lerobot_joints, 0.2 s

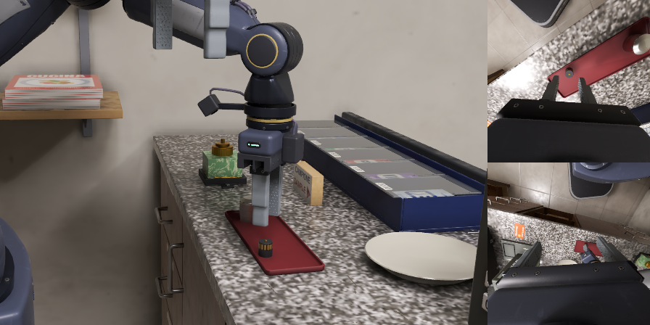R joints 6 -11 15 99 -17 94 8, 305 -268 309, 0 0 -100, 0 100 0, 110. L joints -39 66 8 58 -23 72 0, 476 -178 69, 1 0 -100, 81 58 0, 38. Torso joints 524. Camera 10 -859 348, 51 82 -25, 85 -52 3
{"right_j1.pos": 5.9, "right_j2.pos": -11.1, "right_j3.pos": 14.8, "right_j4.pos": 99.3, "right_j5.pos": -17.0, "right_j6.pos": 94.3, "right_j7.pos": 7.9, "right_grip.pos": 100, "left_j1.pos": -39.5, "left_j2.pos": 66.3, "left_j3.pos": 8.2, "left_j4.pos": 58.1, "left_j5.pos": -23.3, "left_j6.pos": 71.5, "left_j7.pos": -0.1, "left_grip.pos": 35, "t1.pos": 524.4}

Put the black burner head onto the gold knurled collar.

{"right_j1.pos": 5.9, "right_j2.pos": -11.1, "right_j3.pos": 14.8, "right_j4.pos": 99.3, "right_j5.pos": -17.0, "right_j6.pos": 94.3, "right_j7.pos": 7.9, "right_grip.pos": 100, "left_j1.pos": -39.0, "left_j2.pos": 67.5, "left_j3.pos": 7.8, "left_j4.pos": 59.1, "left_j5.pos": -23.6, "left_j6.pos": 69.3, "left_j7.pos": 0.0, "left_grip.pos": 31, "t1.pos": 524.4}
